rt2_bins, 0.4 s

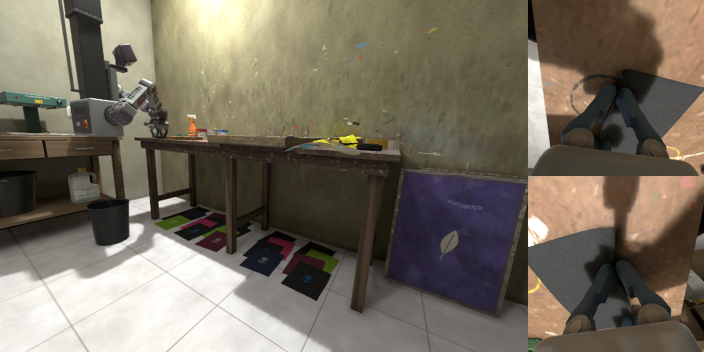R 397 -62 734, 1 0 -100, -100 0 -1, 2. L 397 53 734, 0 0 -100, 100 0 0, 1. Base. Camera -572 -1565 770, 84 50 -20, 52 -85 3

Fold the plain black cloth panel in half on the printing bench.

0 127 128 128 128 128 128 199 128 128 128 128 128 128 200 128 128 128
